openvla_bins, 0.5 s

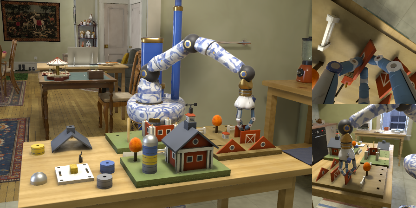R 414 105 1642, -2 98 20, 33 20 -92, 15, tips 0 -12 147, 14 8 148, -15 8 148. Base. Camera 488, 2 -98 -21

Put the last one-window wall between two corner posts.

128 128 128 128 128 128 0 128 136 124 119 122 125 136 122 125 128 128 128
